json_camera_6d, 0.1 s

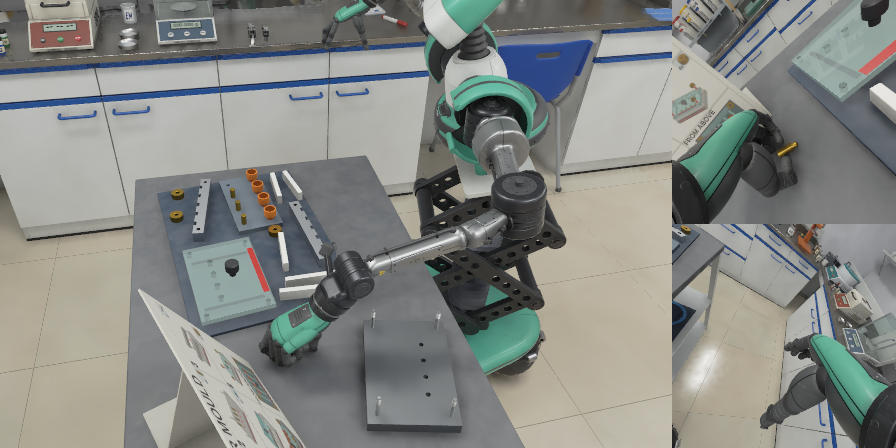R 30 -523 1716, -3 79 61, -100 -4 0, 96, tips 15 -12 123, 21 106 124, 4 106 125, -13 107 122, -28 104 102. L -82 242 1065, -3 79 61, 96 -14 23, 11, tips 18 -29 106, 18 -66 107, 6 -43 74, -10 -40 66, -22 -39 59. Base. Camera 844, 3 -79 -61
{"right": {"position": [0.030, -0.523, 1.716], "rotation": [-0.024, 0.613, -0.790, -0.999, -0.036, 0.003], "gripper": 0.096, "thumb": [0.015, -0.012, 0.123], "index": [0.021, 0.106, 0.124], "middle": [0.004, 0.106, 0.125], "ring": [-0.013, 0.107, 0.122], "little": [-0.028, 0.104, 0.102]}, "left": {"position": [-0.082, 0.242, 1.065], "rotation": [-0.267, -0.598, 0.756, 0.963, -0.138, 0.231], "gripper": 0.011, "thumb": [0.018, -0.029, 0.106], "index": [0.018, -0.066, 0.107], "middle": [0.006, -0.043, 0.074], "ring": [-0.010, -0.040, 0.066], "little": [-0.022, -0.039, 0.059]}, "base": [0.000, 0.000, 0.000]}

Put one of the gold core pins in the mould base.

{"right": {"position": [0.030, -0.524, 1.716], "rotation": [-0.024, 0.613, -0.790, -0.999, -0.036, 0.003], "gripper": 0.096, "thumb": [0.015, -0.012, 0.123], "index": [0.021, 0.106, 0.124], "middle": [0.004, 0.106, 0.125], "ring": [-0.013, 0.107, 0.122], "little": [-0.028, 0.104, 0.102]}, "left": {"position": [-0.082, 0.246, 1.068], "rotation": [-0.266, -0.598, 0.756, 0.963, -0.137, 0.231], "gripper": 0.011, "thumb": [0.018, -0.029, 0.106], "index": [0.018, -0.066, 0.107], "middle": [0.006, -0.044, 0.074], "ring": [-0.010, -0.040, 0.066], "little": [-0.021, -0.039, 0.059]}, "base": [0.000, 0.000, 0.000]}
